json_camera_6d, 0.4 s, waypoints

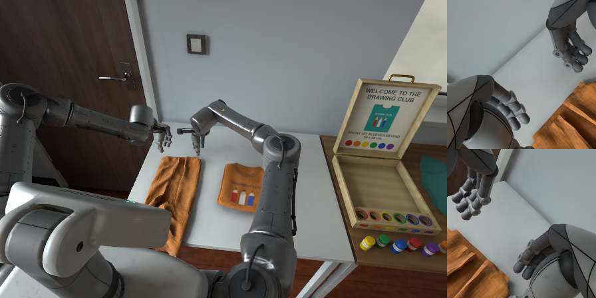R -118 2 1100, -5 81 59, -15 -59 80, 31, tips 15 27 134, 25 74 135, 7 74 135, -11 75 132. L -264 -10 1102, -4 81 59, -26 56 -79, 31, tips 15 -27 134, 25 -74 136, 6 -75 135, -12 -75 132. Base. Camera 863, 4 -72 -70
{"right": {"position": [-0.118, 0.002, 1.100], "rotation": [-0.987, 0.051, -0.154, -0.155, -0.586, 0.795], "gripper": 0.031, "thumb": [0.015, 0.027, 0.134], "index": [0.025, 0.074, 0.135], "middle": [0.007, 0.074, 0.135], "ring": [-0.011, 0.075, 0.132]}, "left": {"position": [-0.264, -0.010, 1.102], "rotation": [0.965, 0.187, -0.186, -0.260, 0.559, -0.787], "gripper": 0.031, "thumb": [0.015, -0.027, 0.134], "index": [0.025, -0.074, 0.136], "middle": [0.006, -0.075, 0.135], "ring": [-0.012, -0.075, 0.132]}, "base": [0.000, 0.000, 0.000]}

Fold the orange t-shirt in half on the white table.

{"right": {"position": [-0.124, 0.042, 1.162], "rotation": [-0.983, 0.082, -0.162, -0.176, -0.640, 0.748], "gripper": 0.037, "thumb": [0.014, 0.024, 0.134], "index": [0.025, 0.078, 0.135], "middle": [0.007, 0.078, 0.135], "ring": [-0.011, 0.078, 0.132]}, "left": {"position": [-0.263, 0.035, 1.160], "rotation": [0.969, 0.183, -0.164, -0.243, 0.612, -0.752], "gripper": 0.037, "thumb": [0.014, -0.024, 0.134], "index": [0.025, -0.077, 0.136], "middle": [0.006, -0.077, 0.135], "ring": [-0.012, -0.078, 0.132]}, "base": [0.000, 0.000, 0.000]}
